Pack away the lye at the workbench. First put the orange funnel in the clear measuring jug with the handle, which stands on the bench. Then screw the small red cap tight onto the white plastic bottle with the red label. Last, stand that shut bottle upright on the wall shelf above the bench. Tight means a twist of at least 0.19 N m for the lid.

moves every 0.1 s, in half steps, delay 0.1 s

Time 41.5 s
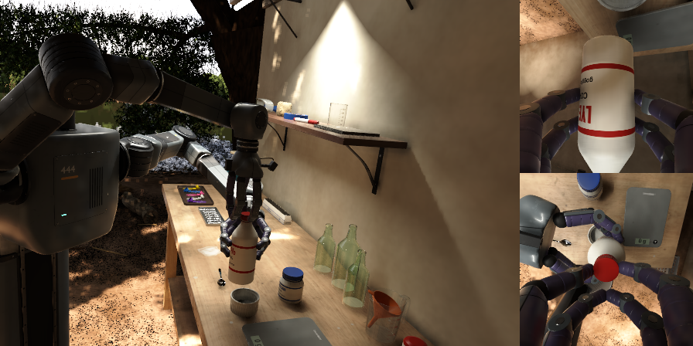C512 R498582488500600498538498408032t520475675i522526676m478508676r478491676e418498418 L502609490499539408600500499065t522543675i522458675m478460675r478542676e426556620

Rt500497500i500502500m500503499r500497499 Li501542486m501541487r501459488
Rt501492501i500506500m500511500r500489500 Li501542486m501541487r501458488
Rt502487501i500513500m500525501r500475501 Li501542486m501541486r501458487
Rt502490501i500514500m500524501r500477501 Li501542486m501541486r502458487
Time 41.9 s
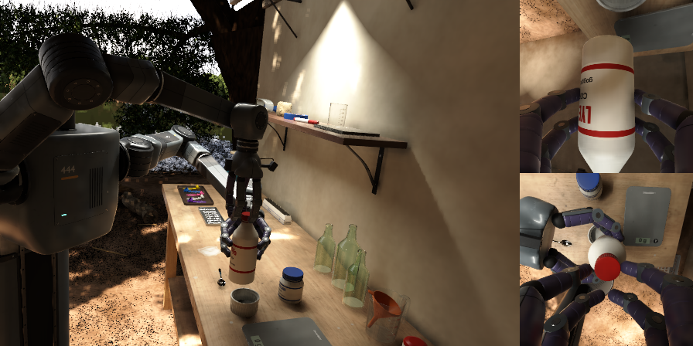C512 R497582488499600498537498407046t520467676i522532676m478518675r478481675e418498418 L503609490501540408600500501065t522543675i522458675m478460675r478542676e426556620

Rt501496500i500506499 Li501542486m501541486r502458487
Rt501502500i500498500r500493500 Li502542486m502541486r502458487
R499486499m500503500 Li502542486m502541486r502458487
R499464499 Li502542486m502541486r502458487
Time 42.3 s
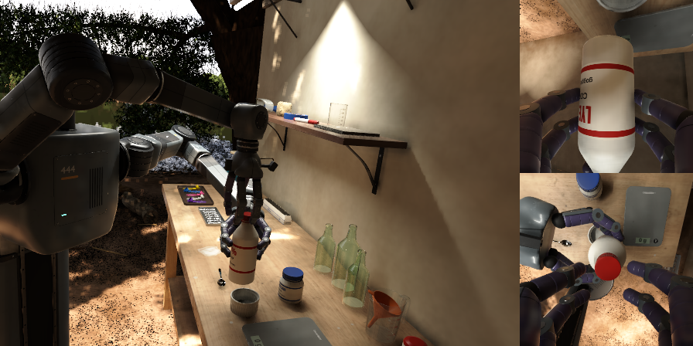C512 R498581488499600498537499407054t522464676i522537676m478535676r478465676e418498418 L503609490501540408600500501065t522543675i522458675m478460675r478542676e426556620

R485452487 Li502542486m502541486r502458487
R464456465 Li502542486m502541486r502458487
R443470446e450468445 L500486506i502542486m502541486r502458487
R433486434e440468435 L505466518500498500500i502542486m502541486r502458487
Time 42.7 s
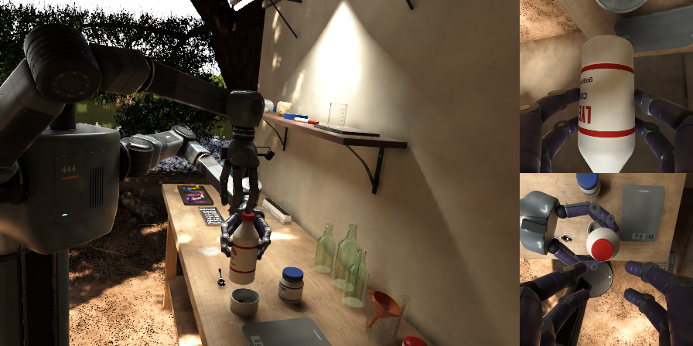C512 R493573483500600498537498407052t522464676i522536676m478535676r478465676e414495413 L503609490501540408600500501065t522543675i522458675m478460675r478542676e426556620

R427496429e438476431 L512444535500494500500i502542486m502541486r502458487
R426500430e437484430 L518426549500492500500i502542486m502541486r502458487
R429498433e436488434 L521416554499492499500i502542486m502541486r502458487
R431498436e440496435 L520414556499492499500i502542486m502541486r502458487
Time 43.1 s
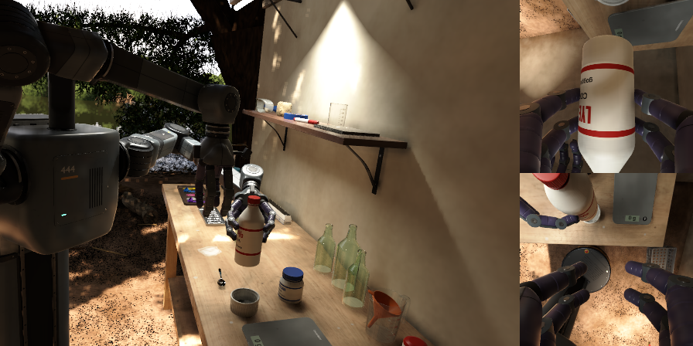C512 R475572466500600499537499407052t522464676i522536676m478535676r478465676e396489395 L507594500506540408600500506065t522543675i522458675m478460675r478542676e416553621

R442500445e458514430 L520414556500490500500i502542486m502541486r502458487
R457500456e474522442 L518412554500488500500i502542486m502541486r502458487
R474500472 L518410554500486500500i502542486m502541486r502458487
R488500489 L516412557500484500500i502542486m502541486r502458487
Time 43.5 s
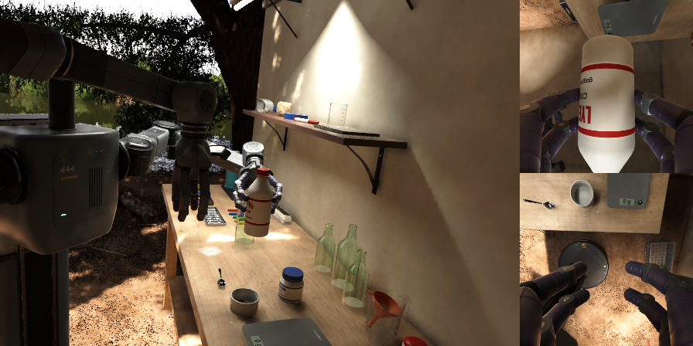C512 R465572457500600499537499407052t522464676i522536676m478535676r478465676e388492383 L511575512514540410599500516065t522543675i522458675m478460675r478542676e407551622

L516412560499484499500t499471492i502542486m502541486r502458487
L514412559499484499500i502542486m502541486r502458487
L513412557499484501500i502542486m502541486r502458487e479494497
L511412556499484501500i502542486m502541486r502458487
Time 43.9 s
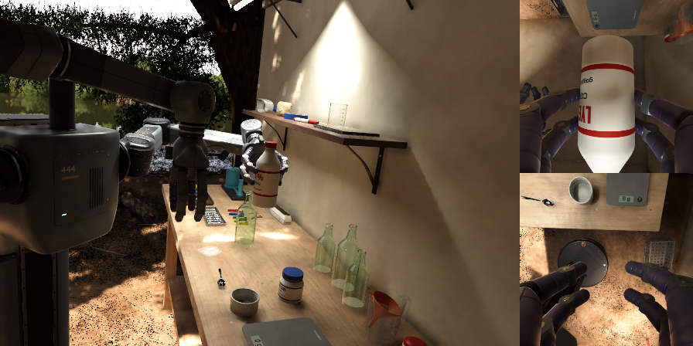C512 R465572457499600498537499407052t522464676i522536676m478535676r478465676e388492383 L515556525525540412596501528065t522543675i522458675m478460675r478542676e400549621

L513412555499484499500i502542486m502541486r502458487
L514414559499484499500i502542486m502541486r502458487
L515414562499484499500i502542486m502541486r502458487
L513416563500482500500i502542486m502541486r502458487
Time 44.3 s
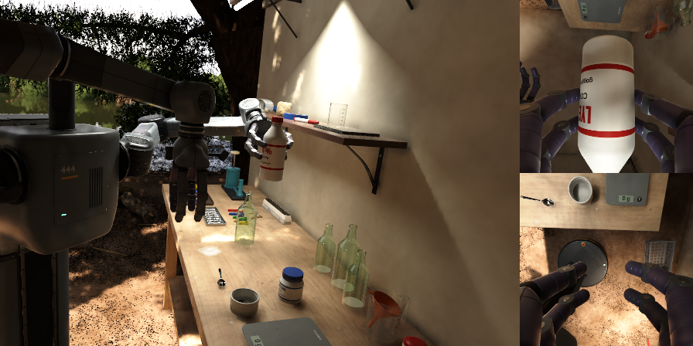C512 R465572457499600498537499407052t522464676i522536676m478535676r478465676e388492383 L519538538536540416592500539065t522543675i522458675m478460675r478542676e397545620

L513418560500482500500i502542486m502541486r502458487
L513416560499482499500i502542486m502541486r502458487
L515416562499482499500i502542486m502541486r502458487
L515418564501480499500i502542486m502541486r502458487
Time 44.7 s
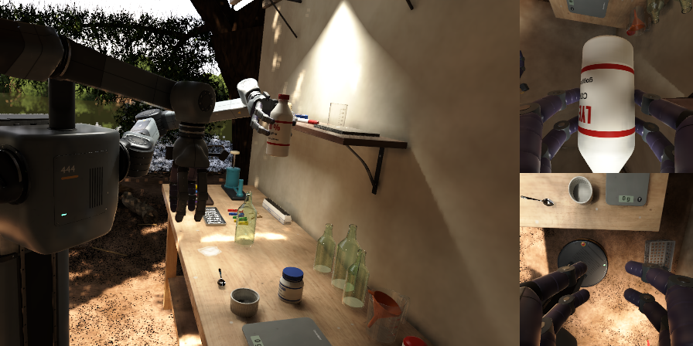C512 R465572457499600498537499407052t522464676i522536676m478535676r478465676e388492383 L523520552547540421586501552065t522543675i522458675m478460675r478542676e396540619

L516422566501480499500i502542486m502541486r502458487
L518424567499478499500i502542486m502541486r502458487
L522428571499478499500i502542486m502541486r502458487
L529436575500478500500i502542486m502541486r502458487
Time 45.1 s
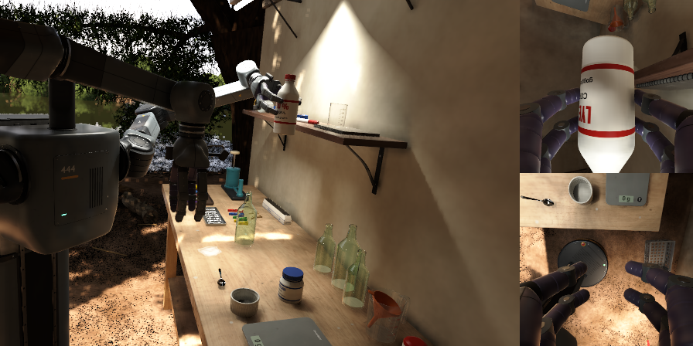C512 R465572457499600498537498407052t522464676i522536676m478535676r478465676e388492383 L528504568559540430576500564065t522543675i522458675m478460675r478542676e397533617

L537448579500476500500i502542486m502541486r502458487
L544460580499476499500i502542486m502541486r502458487
L550472582500476497500i502542486m502541486r502458487
L555484582501476499500i502542486m502541486r502458487
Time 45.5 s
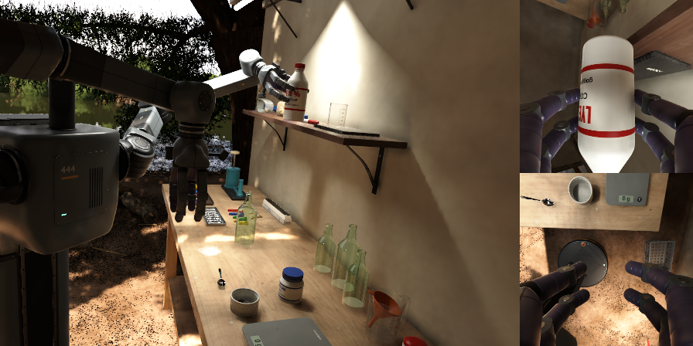C512 R465572457500600498537498407052t522464676i522536676m478535676r478465676e388492383 L537496583569540439566501575065t522543675i522458675m478460675r478542676e400527616

L558496579501480499500i502542486m502541486r502458487
L558504573501482499500i501542486m501541486r502458487
L551508562501484499500i501542486m501541486r501458487
L539506546501488499500i501542486m501541486r501458487
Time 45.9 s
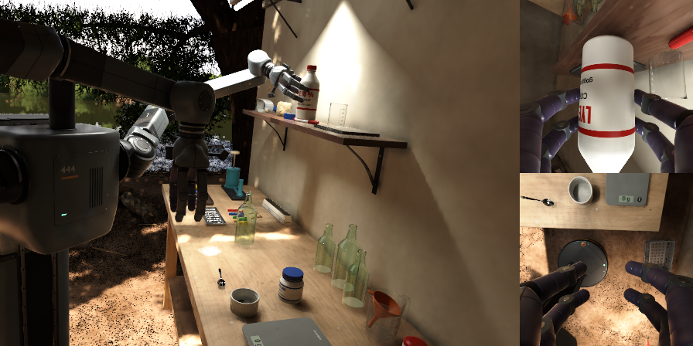C512 R465572457500600498537498407052t522464676i522536676m478535676r478465676e388492383 L550496601576540450555500584065t522543675i522458675m478460675r478542676e408523615

L523504529i501542486m501541486r501458487
L506498511i501542486m501541486r501458487
Li501542486m501541486r501458487
Li501542486m501541486r501458487
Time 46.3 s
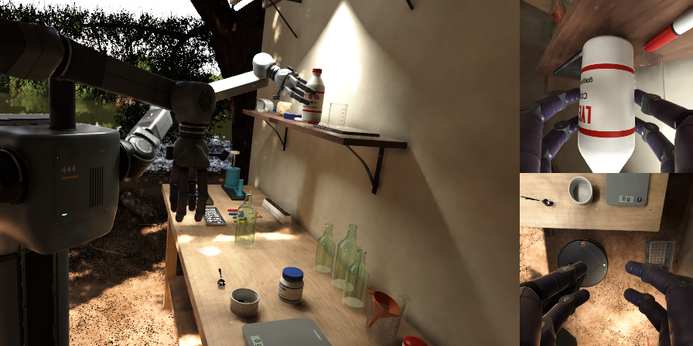C512 R465572457499600498537498407052t522464676i522536676m478535676r478465676e388492383 L555497606578540453552499585065t522543675i522458675m478460675r478542676e413523614

Li501542486m501541486r501458487
Li501542486m501541486r501458487
Lt500471492i501542486m501541486r501458487
L497496497i501542486m501541486r501458487
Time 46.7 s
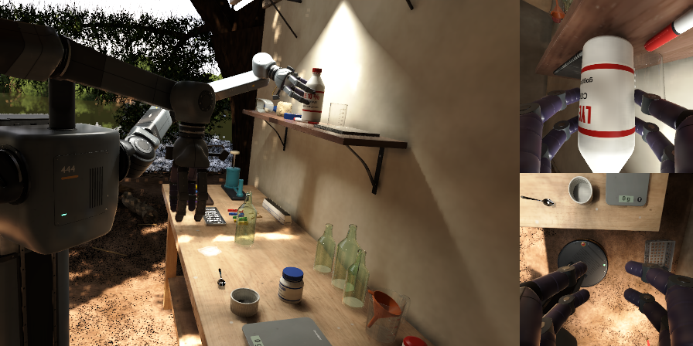C512 R465572457499600498537499407052t522464676i522536676m478535676r478465676e388492383 L555497606578540453552499586065t522543675i522458675m478460675r478542676e412523614

L496494496i501542486m501541486r501458487
Li501542486m501541486r501458487
Li501542486m501541486r501458487
Li501542486m501541486r501458487
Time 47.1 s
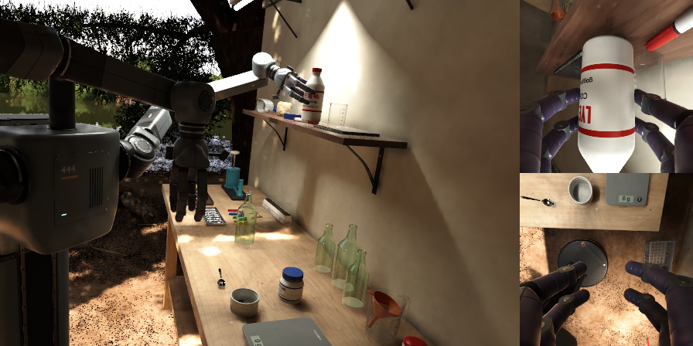C512 R465572457499600498537499407052t522464676i522536676m478535676r478465676e389492383 L554497606578540453552499586065t522543675i522458675m478460675r478542676e412523614

L499498499i501542486m501541486r501458487
L497506497i501542486m501541486r501458487
L497516497i501542486m501541486r501458487
L497518497i501542486m501541487r501458487
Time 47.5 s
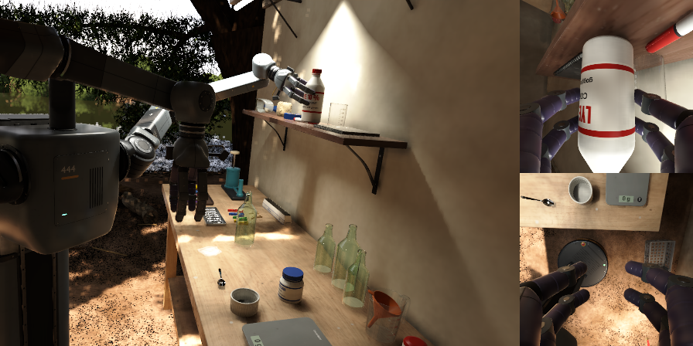C512 R465572457499600498537499407052t522464676i522536676m478535676r478465676e389492383 L554499606579540453552499586065t522543675i522458675m478460675r478542676e411524615

L498516496499500501500i501542487m501541487r501458487
L498508496i501542486m501541486r501458487
Li501542486m501541486r501458487
Li501542486m501541486r501458487
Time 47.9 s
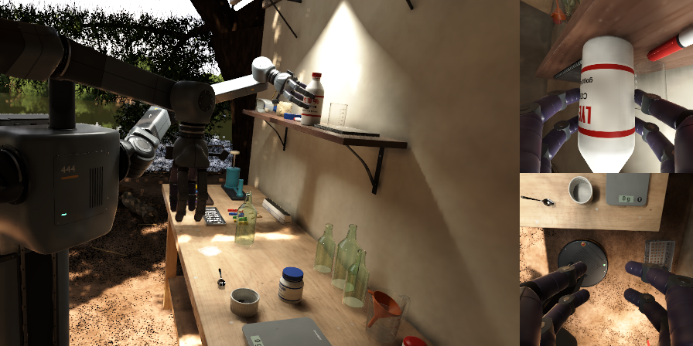C512 R465572457499600498537499407052t522464676i522536676m478535676r478465676e388492383 L554501605578540453552500586065t522543675i522458675m478460675r478542676e411525615

Li501542486m501541486r501458487
L499502499t500478495i501532492m501532492r501468492
Lt500492499i500511499m500511499r500489499
L500500500t500501500i500499500m500499500r500501500
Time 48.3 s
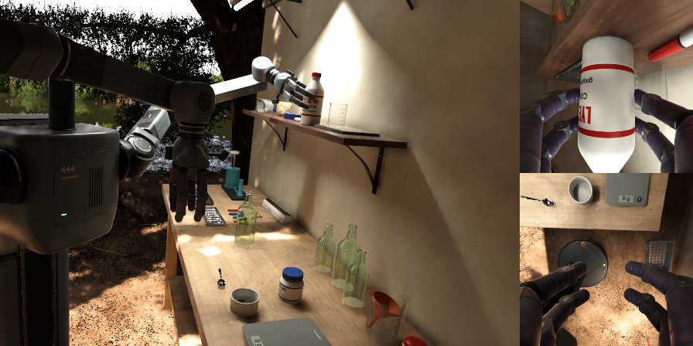C512 R465572457499600498537499407052t522464676i522536676m478535676r478465676e389492383 L554501605578540453552500586066t522543675i522457676m478459676r478542676e411525615

Lt500502500i500498500m500498500r500502500
L497498500t500503500i500497500m500498500r500503500
L479494511t500504500i500497500m500497500r500503500
L459490525t500512500i500488500m500486500r500513500
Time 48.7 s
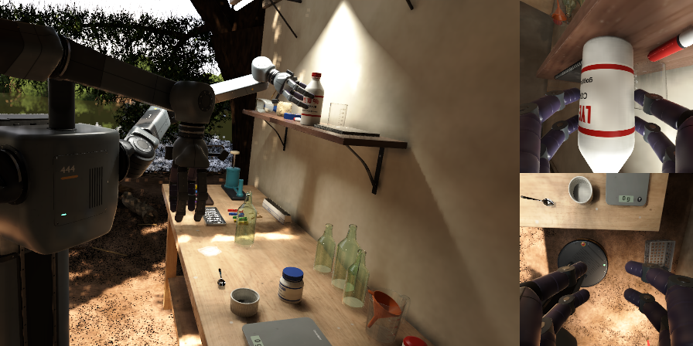C512 R465572457499600498537499407052t522464676i522536676m478535676r478465676e388492383 L553501606578541453552500586073t522547676i522454676m478455676r478546676e410525615

L439484534t500515500i500484500m500478499r500520499
L428484541r500516499
L428484541m500492500r500507500
L431484540m500501500
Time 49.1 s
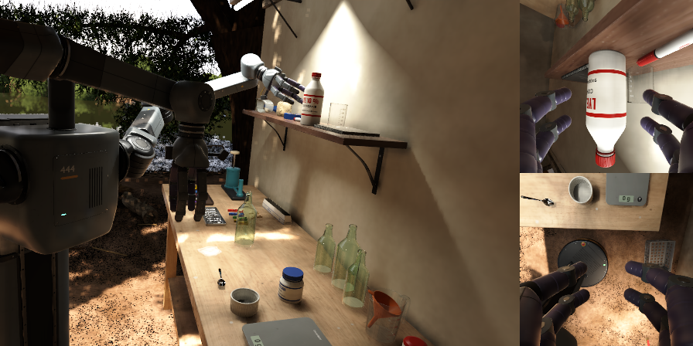C512 R465572457500600498537499407052t522464676i522536676m478535676r478465676e389492383 L538498615579540453551500586102t522561676i522439676m478435676r478563676e400527616

L434484540r500498500
L435486539
L444488533r500499500
L457490523
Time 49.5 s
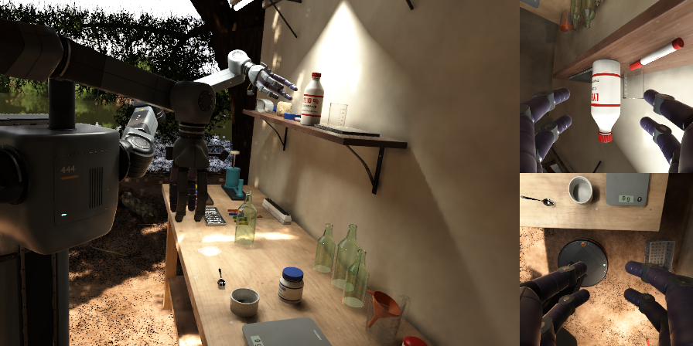C512 R465572457499600498537499407052t522464676i522536676m478535676r478465676e389492383 L525495623579540453552500586103t522561676i522439676m478438676r478561676e393528615

L478494512
hold
hold
hold
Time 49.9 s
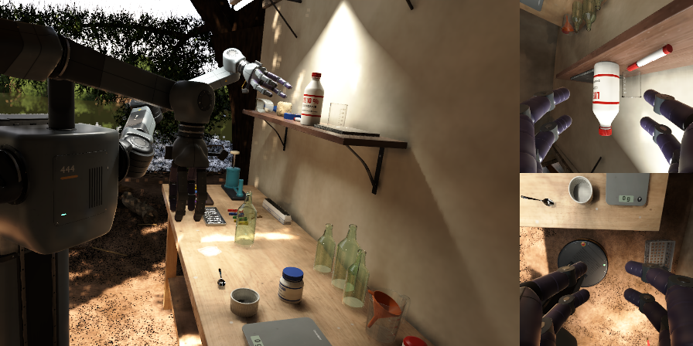C512 R465572457499600498537499407052t522464676i522536676m478535676r478465676e388492383 L522494625578540453552500586103t522561676i522439676m478438676r478562676e392528615

hold
hold
hold
hold
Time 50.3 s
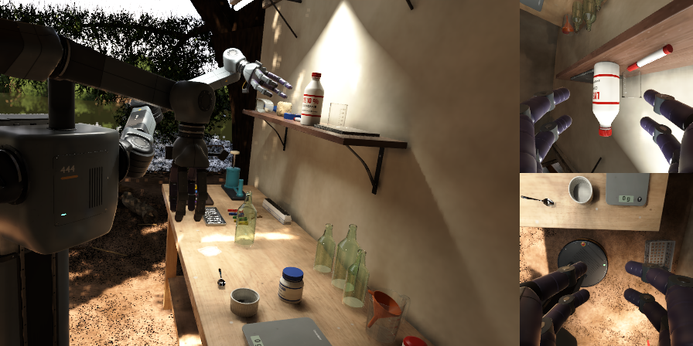C512 R465572457500600498537498407052t522464676i522536676m478535676r478465676e389492383 L522494625578540453552500586103t522561676i522439676m478438676r478562676e392528615

hold
hold
hold
hold
hold
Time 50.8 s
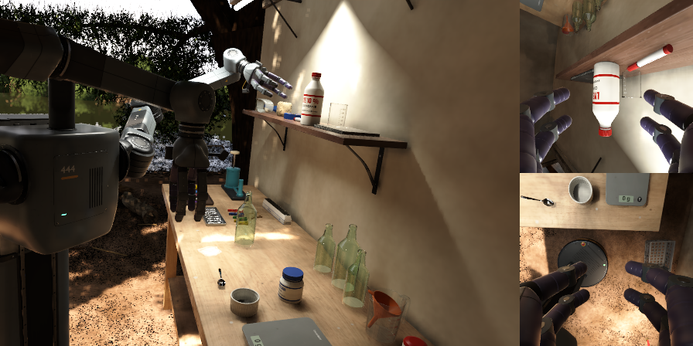C512 R465572457499600498537499407052t522464676i522536676m478535676r478465676e389492383 L522494625578540453552500586103t522561676i522439676m478438676r478562676e392528615

hold
hold
hold
hold
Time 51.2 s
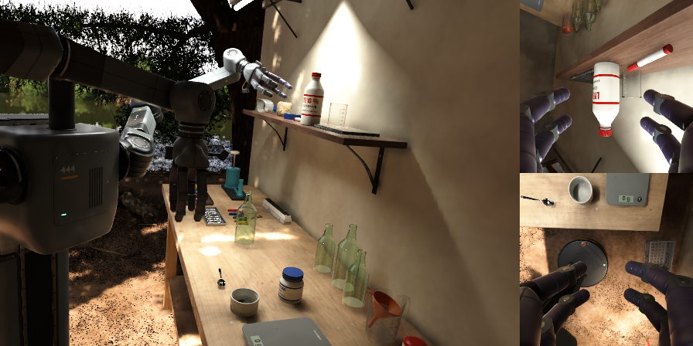C512 R465572457499600498537499407052t522464676i522536676m478535676r478465676e388492383 L522494625578540453552500586103t522561676i522439676m478438676r478562676e392528615

done
